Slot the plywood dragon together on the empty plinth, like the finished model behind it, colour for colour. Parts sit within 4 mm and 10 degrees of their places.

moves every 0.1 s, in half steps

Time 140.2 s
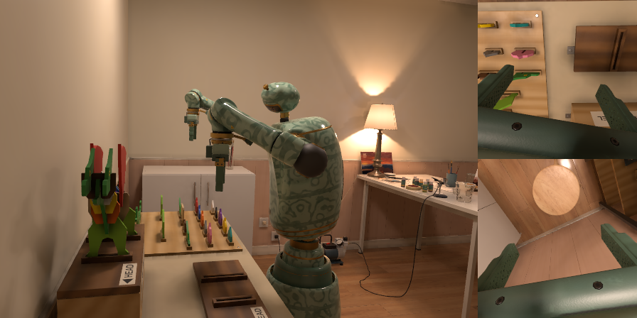C507 R443534713500600500500500400110e504507741 L491555511500600499501499400110e552528486

hold
R502498500
R502500500500494500500
R501502498500486500500
R503502497500478500500 L502498500
R505504495500470500500
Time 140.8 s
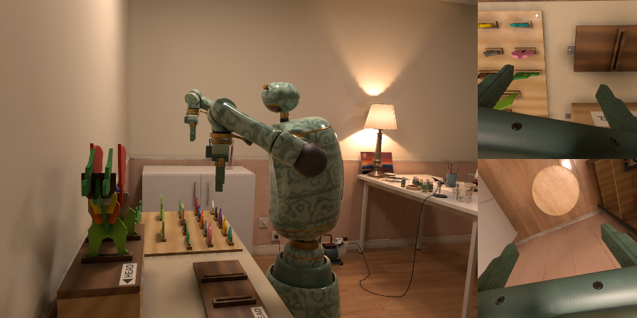C507 R443534712500600500509500400110e504507741 L491555511500600499501499400110e552528486

R507504494502460501500
R508508492502452500500
R508508492502444500500e501508504
R508510490500436500500e499512504
R510512489500430500500e503506505
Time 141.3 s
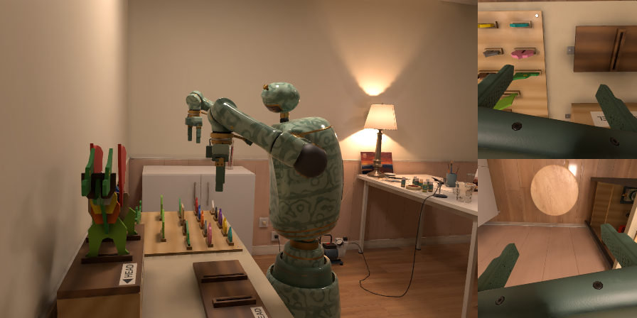C507 R445536710499600501553501415110e504508742 L491555511500600499501499400110e552528486

R513512487502424500500e506506507
R515512486502416500500e503506505
R515514486501410498500e503506505
R515514486501406498500e503506505
R519516483501402498500e506508507
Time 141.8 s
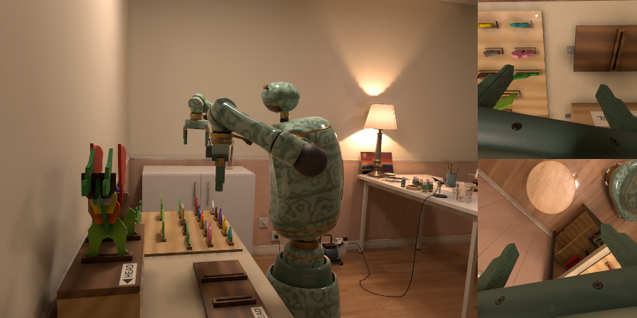C507 R448540706499600502597501477110e505510743 L491555511500600499501499400110e552528486

R520516481501398498500e506506507
R520516481501396498500e506506507
R521516483500394498500e506508507
R523518482500394498500e506508509
R524518482501394498500e506506507
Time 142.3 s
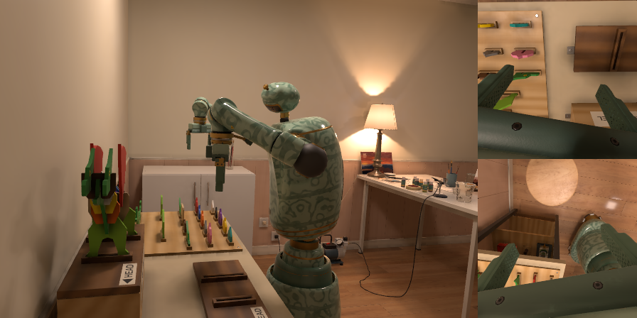C507 R453545702499600502575500566110e507511745 L491555511500600499501499400110e552528486

R524518482501394498500e505506505
R524516482500394498500e508506508
R525516484500398498500e505506505
R525516486500402498500e503508503
R525516484499404496500e506508507
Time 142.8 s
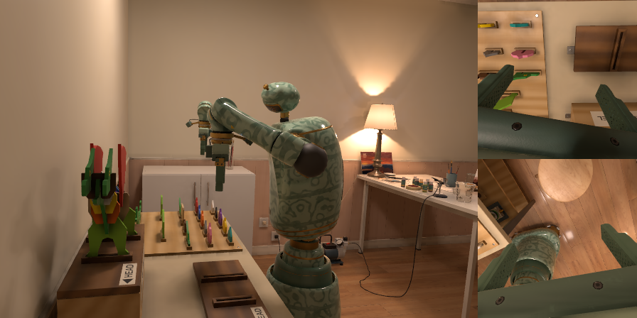C507 R460550697498600502490498600110e509513747 L491555511500600499501499400110e552528486

R525514484499408496500e505504505
R523514486500416498500e505504505
R522512489500422498500e505504505
R522512489500428498500e505504505
R520510489500434498500e505502505
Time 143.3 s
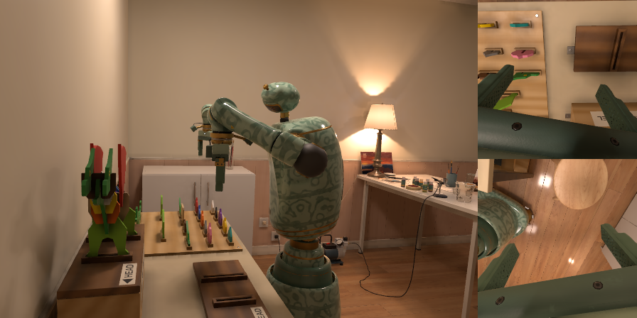C507 R465553693499600501424499565110e510514748 L491555511500600499501499400110e552528486

R519510491500442498500e503506503
R517506492498450499500
R513506493498458499500
R511504495500466500500
R510504498500476500500
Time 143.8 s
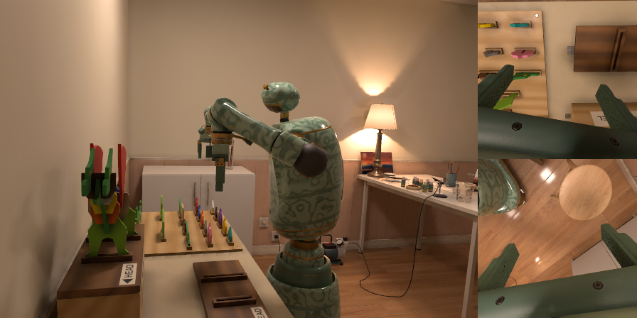C507 R469556691500600500404500527110e511515749 L491555511500600499501499400110e552528486

R506502499500486500500
hold
R502498500500498500500
hold
hold
hold
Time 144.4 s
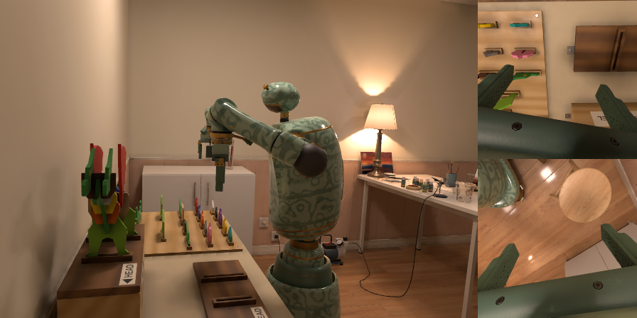C507 R470556691500600500402500520110e511515749 L491555511500600499501499400110e552528486

R500492500 L502492500
R502478500e503488497 L504476499e502484501
R504462499e505474497 L504462499499500502500e502468501
R502456501e507466496 L504456499e504460501
R500468502e505468497 L503464497e502460501
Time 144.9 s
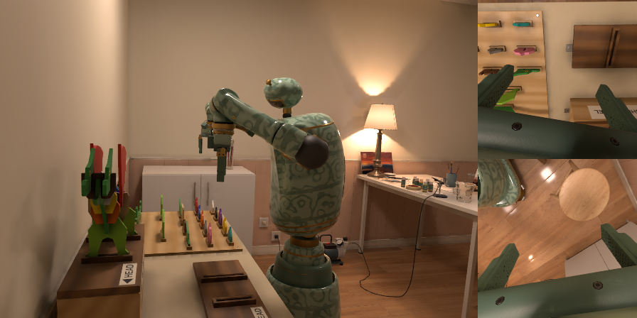C507 R470548691500600500402500520110e512510748 L492547511499600499501499400110e552523486

R498484499e503478497 L500482498500498498500e504468501
R498498499 Le502482501
Le500496502
Le500502500
L500498500e500502500
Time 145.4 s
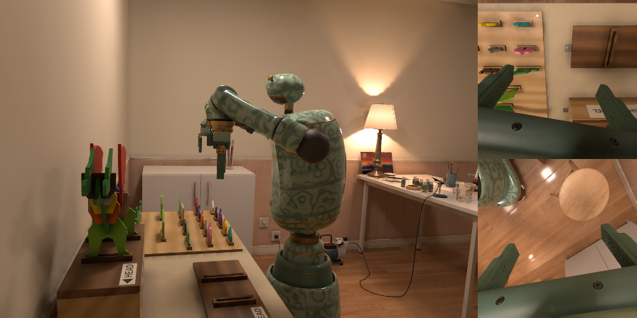C507 R470548691500600500402500520110e512507748 L492546511500600499502499400110e553519486

hold
hold
hold
B500502501
B501507504
B501514507
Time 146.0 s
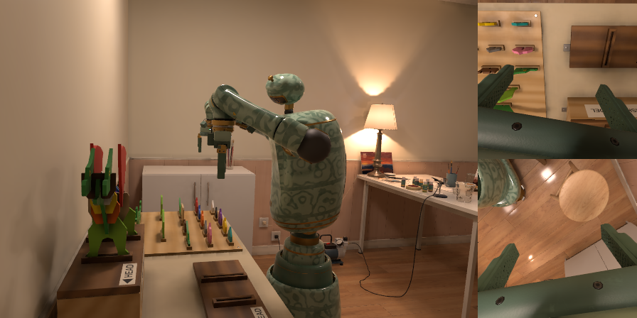C507 R469547689500600500402500519110e512507746 L492546509500600498502498400110e553519485

B501522511
B502529514
B502535518
B502540521
B503545523
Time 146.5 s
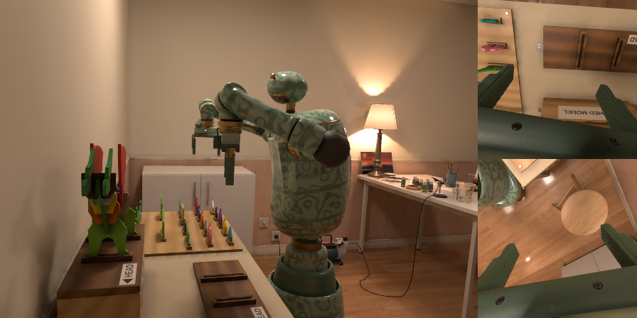C507 R465547664500600500401500513110e504507727 L499546486500600499508499400110e560519468

B503550526
B503555528
B503558530
B503561531
B503563532
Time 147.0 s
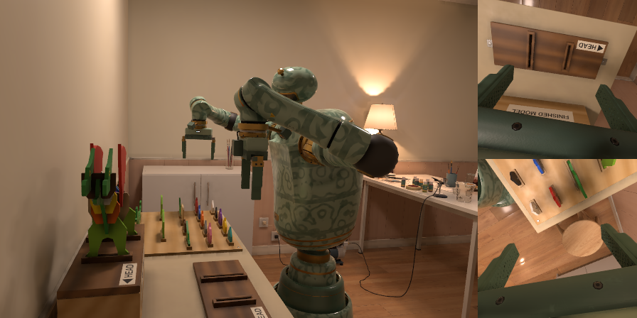C507 R460547621500600500400500503110e493507689 L514546448500600499519499402110e576519437

B503564533
R502498500 B503564533
B503564533
B503564532
B503562532
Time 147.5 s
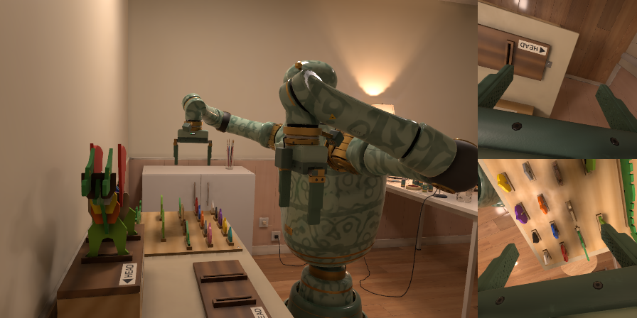C507 R461547573500600500400500491110e486507644 L535546407500600499531499405110e598519405

B503559531
B503555529
B503552526
B503547524
B502542521
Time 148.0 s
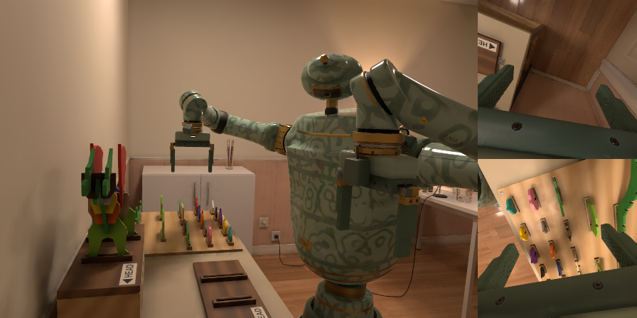C507 R466547534500600500402500481110e483507606 L556546376500600499540499408110e620519379

B502536519
B502530515
B502523512
B501517508
B501510505
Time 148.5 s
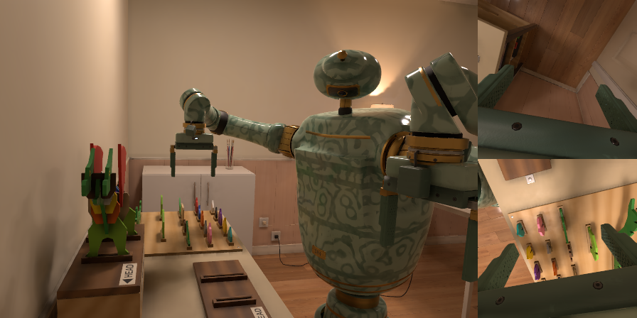C507 R470547516500600500403500476110e484507586 L567546362500600499544499410110e632519367

hold
hold
hold
hold
hold
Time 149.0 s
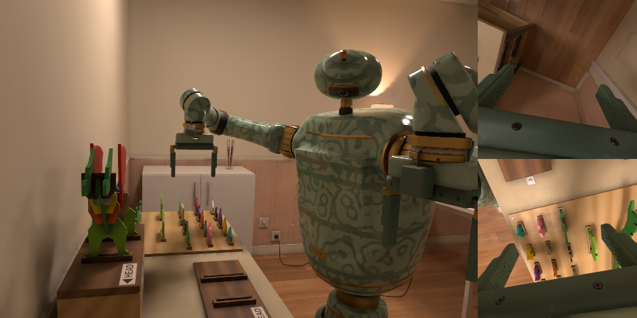C507 R470547515500600500403500476110e484507585 L567546362500600499544499410110e633519366

hold
L500500502500502500500
L502500501502506500500
L502502501504512501500
L503504503506518501500
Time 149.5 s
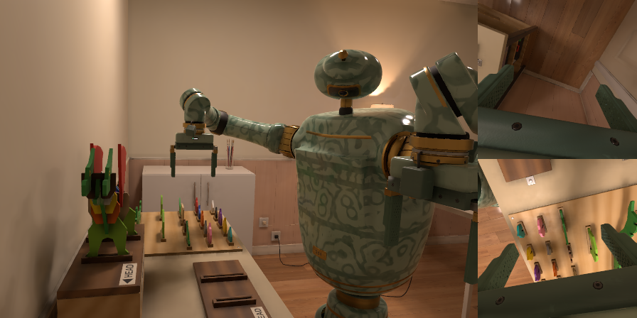C507 R470547515500600500403500476110e484507585 L567546362500600501539501408110e633519366

L503506505506524501500
L503506505509530502500
L505506505511536504500
L506508507514542505500
L504510509514548507500
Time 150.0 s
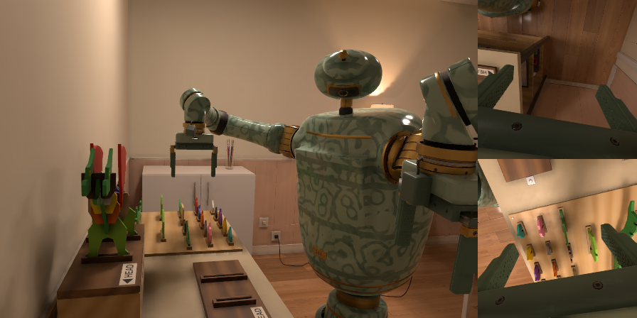C507 R470547515500600500403500476110e484507585 L568549364499599511507511401110e634520367

L502510510516552508500
Re502500500 L503512512517556512500e504514501
L503512512518558516500
L501512514519562520500
L499510515520568524500
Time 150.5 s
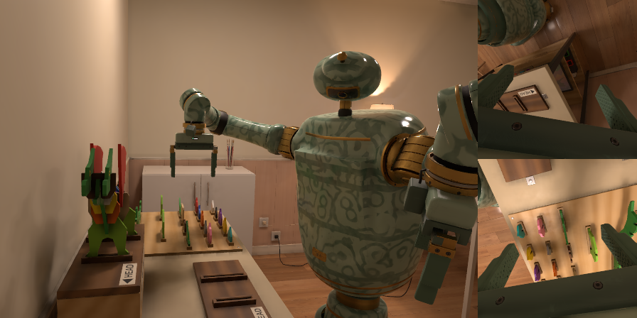C507 R470547515500600500403500476110e484507585 L569552367497596529453524415110e636523367

L500512518521570530500
L496512517520572534500
L494512518520572541500
L491510521519574547500
L489508521521574553500
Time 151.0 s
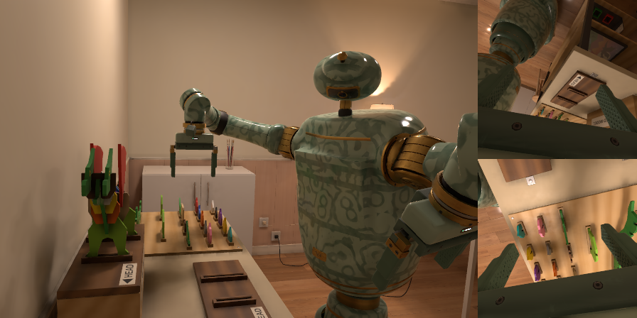C507 R470547515500600500403500476110e484507585 L567555372491586551406509468110e637524368

L487506522520572557500
L484506520517570562500
L482504521516568568500
L480502521515566572500
L478500522514562577500
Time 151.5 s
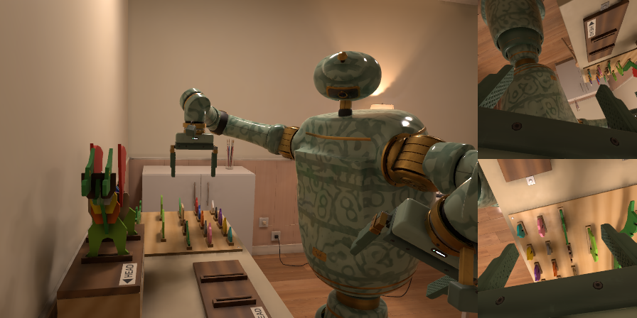C507 R470547515500600500403500476110e484507585 L562556378483567572416452526110e637525368

Re498500500 L476498520513558579500e472598503
L474496519511552582500e470608503
L461494528511562598500e459608501
L443496538511572617500e445588494
L437494538509572625500e442568491
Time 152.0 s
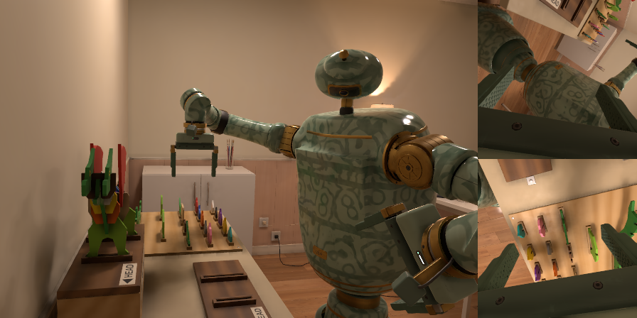C507 R470547515500600500403500476110e484507585 L556556382477547585477412542110e634537368

L445490529507556616500e453542493
L463488517505534591500e472522496
L472488513502524580500e481514498
L472488511502520578500e479514497
L472490511503516573500e479512497
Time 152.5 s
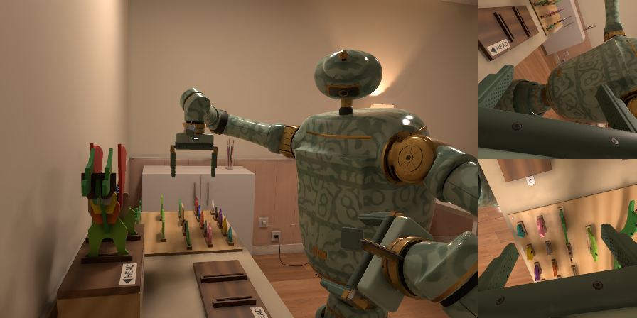C507 R470547515500600500403500476110e484507585 L546553387476523594560427533110e625544367

L473490508502514567500e479510497
L475488508501510564500e479506497
L477488507501508557500e481506498
L479490507500506553500e483504498
L481492505499504548500e485504497
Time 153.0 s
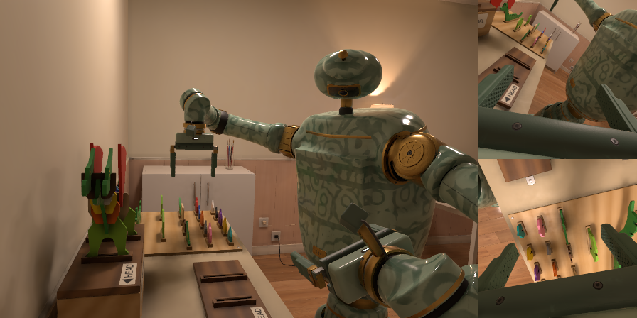C507 R470547515500600500403500476110e484507585 L540550389476508597592469525110e619546366

L482492504499502541500e487502497
L485492506501500537500e489502498
L487494505501500531500e489502498
L490496502500500525500e491500498
L492496502498500517500e491500498
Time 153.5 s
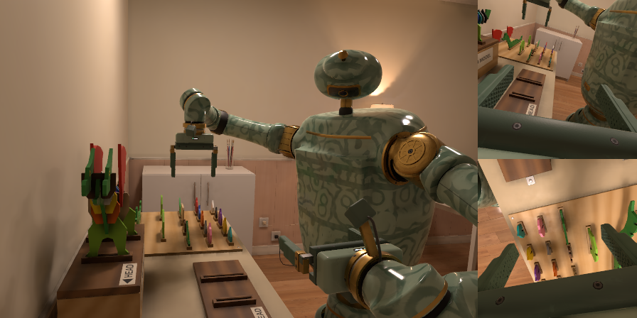C507 R470547515500600500403500476110e484507585 L536549390476501597597496524110e616547366

L494496501498500511500e496500499
L499498502499500506500
hold
hold
L502498500
R499500502500500500460
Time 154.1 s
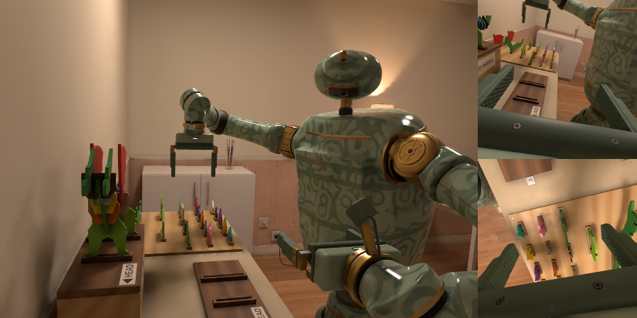C507 R470547515500600500403500476110e484507585 L536548390476500597597500524110e616547366

R480518521500500500460
R460542547500500500460
R447558562500500500460
R443562565500500500469
R445562562
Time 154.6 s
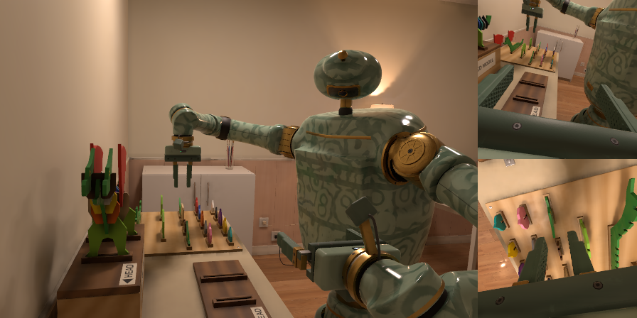C507 R458560528500600500403500476028e488513593 L535548390476500597597500524110e616547366

R444562560
R446562560
R447562562
R447564562
R448564558499500502500
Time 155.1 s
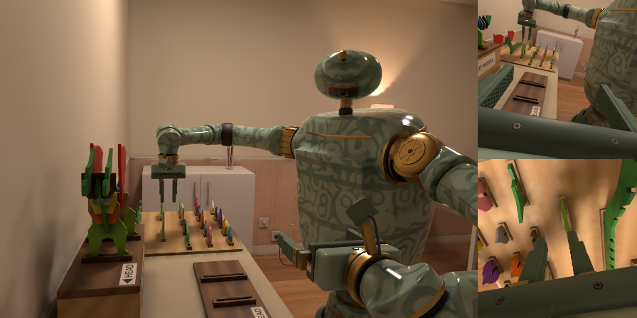C507 R444577544501600500403500476028e492519598 L536548390476500597597500524110e616547366

R464546539
R485524516
hold
hold
hold
hold
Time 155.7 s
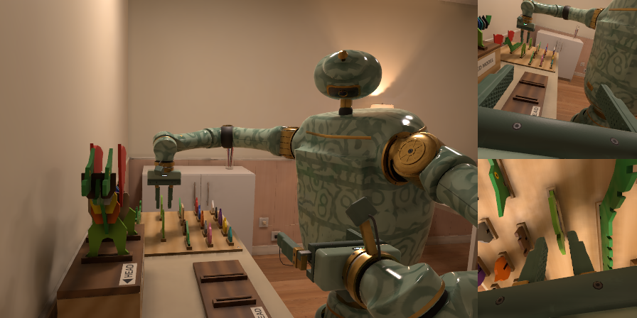C507 R440582548500600499403499476028e492521599 L536548390476500597597500524110e616547366

hold
hold
hold
R502498500
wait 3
R499516502
R499532502500500498500
R499538502
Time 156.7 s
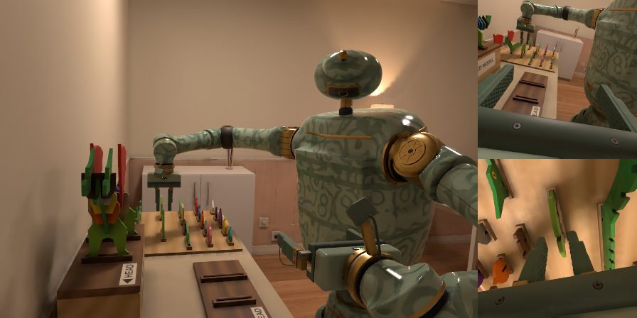C507 R440585548500600499403500476028e492522599 L536548390476500597597500524110e616547366

R500532500
R500520500
R502510500
hold
R500500502
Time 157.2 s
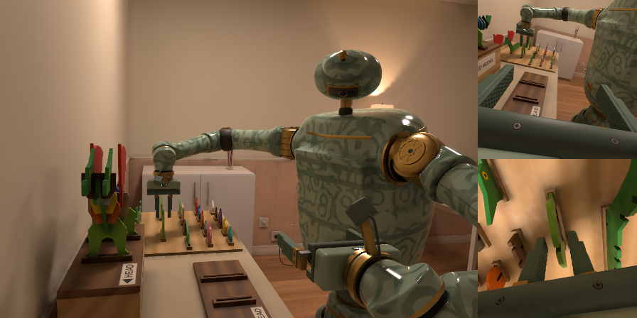C507 R440590548501600499403500476028e491524598 L535548390476500597597500524110e616547366

R500498502500500500472
hold
hold
hold
hold
hold
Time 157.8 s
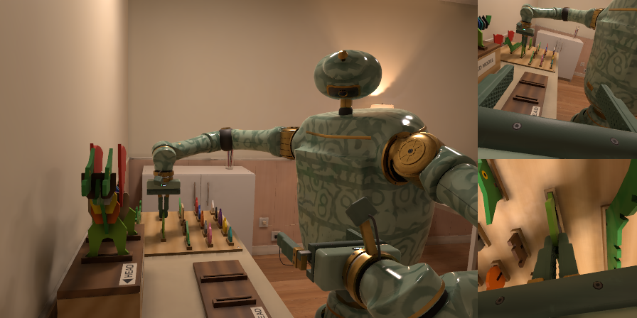C507 R440590548500600499403500476006e491524598 L535548390476500597597500524110e616547366

R500476500
R503456495500498500500
R522458472500484502500
R541476447500470500500
R550486435500462500500 L500500500
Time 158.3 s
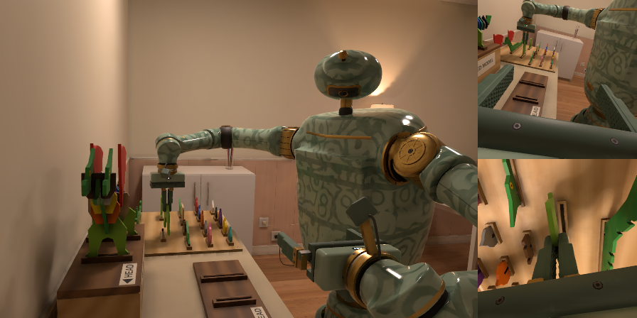C507 R446582540500600499407500463006e491521598 L536548390476500597597500524110e616547366

R549488431500462500500
R549488431500462500500
R550490433500460498500
R552494432500460498500
R552498432500462500500
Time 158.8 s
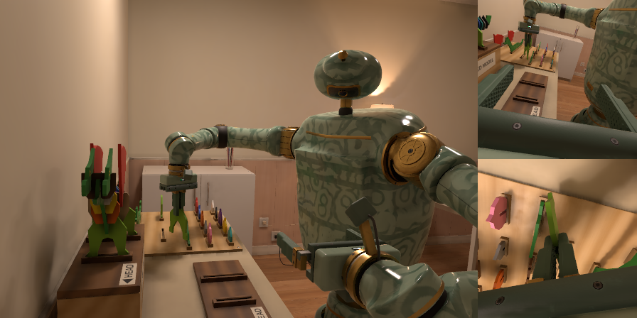C507 R459580522500600500426500432006e486521591 L535548390476500597597500524110e616547366

R550500433498462500500
R550500433498462499500
R552502432500462498500
R552502432500460500500e474492444
R550502435500460500500
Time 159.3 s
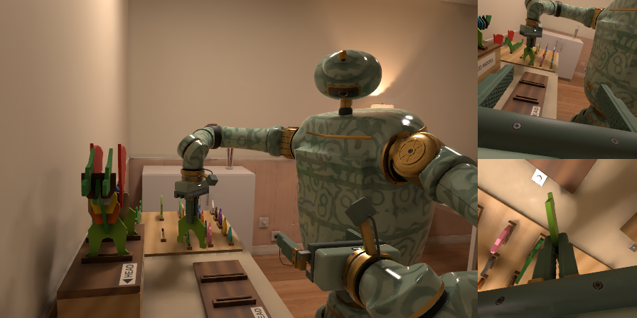C507 R472581504500600500455500411006e479520578 L535548390476500597597500524110e616547366

R550500433498462500500
R550502433498462500500
R550502433500462500500
R550502433500462500500
R550500433500462500500
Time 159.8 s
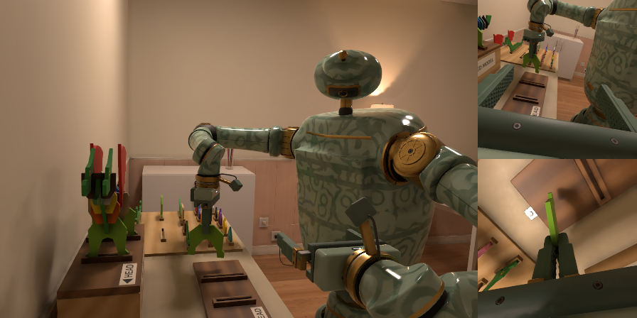C507 R485582486500600500488500401006e474519560 L535548390476500597597500524110e616547366

R550502433498460500500
R552502432498460500500
R552502434500462498500
R547502438500464500500
R528506461498476500500
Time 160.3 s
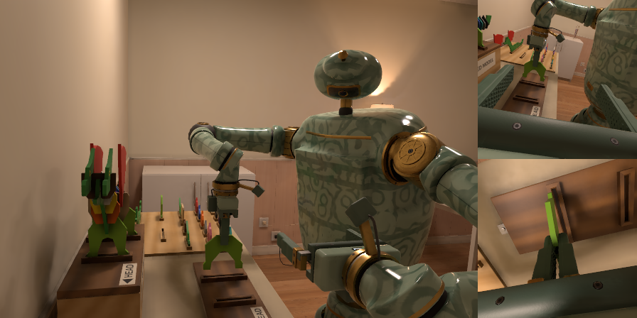C507 R497583469500600500523500403006e473518538 L535548390476500597597500524110e616547366

R511508487
R500506502
R499502502
R500500500
hold
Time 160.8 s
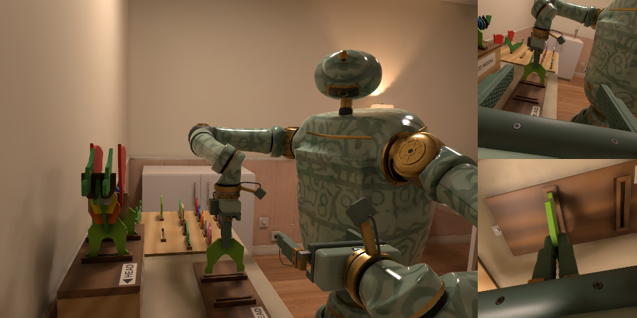C507 R498584468500600499524499403006e474519537 L535548390476500597597500524110e616547366

hold
R500502500502502500500
R498508500
R498514500
R500518502
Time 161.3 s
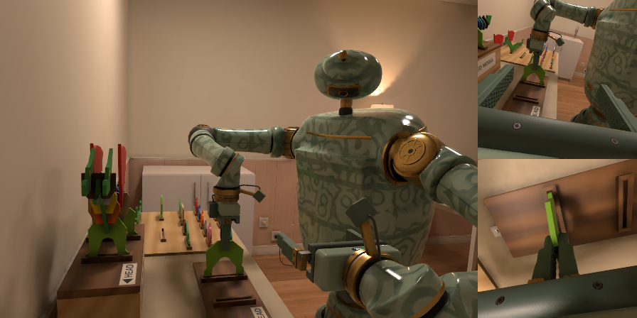C507 R497586468500600500523500403006e474520536 L535548390476500597597500524110e616547366

R500516502
R500514502
R500514500
R500514500
R500510502
